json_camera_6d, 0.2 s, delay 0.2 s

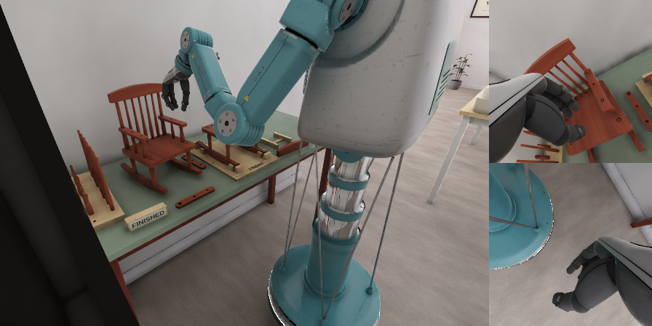R 509 149 1204, 54 84 3, -61 37 71, 24, tips 15 19 124, 16 74 126, 6 43 74. L -215 -186 854, -1 87 50, 88 24 -40, 23, tips 15 -28 124, 24 -66 125, 6 -66 125. Base. Camera 1260, 0 -87 -49
{"right": {"position": [0.509, 0.149, 1.204], "rotation": [-0.584, 0.397, -0.708, -0.606, 0.367, 0.706], "gripper": 0.024, "thumb": [0.015, 0.019, 0.124], "index": [0.016, 0.074, 0.126], "middle": [0.006, 0.043, 0.074]}, "left": {"position": [-0.215, -0.186, 0.854], "rotation": [0.467, -0.439, 0.768, 0.884, 0.237, -0.403], "gripper": 0.023, "thumb": [0.015, -0.028, 0.124], "index": [0.024, -0.066, 0.125], "middle": [0.006, -0.066, 0.125]}, "base": [0.000, 0.000, 0.000]}

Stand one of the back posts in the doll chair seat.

{"right": {"position": [0.510, 0.149, 1.205], "rotation": [-0.584, 0.396, -0.708, -0.606, 0.367, 0.705], "gripper": 0.025, "thumb": [0.015, 0.019, 0.125], "index": [0.016, 0.074, 0.126], "middle": [0.006, 0.043, 0.075]}, "left": {"position": [-0.215, -0.187, 0.855], "rotation": [0.468, -0.439, 0.767, 0.884, 0.238, -0.403], "gripper": 0.023, "thumb": [0.015, -0.028, 0.124], "index": [0.024, -0.066, 0.125], "middle": [0.006, -0.066, 0.126]}, "base": [0.020, 0.082, -0.085]}
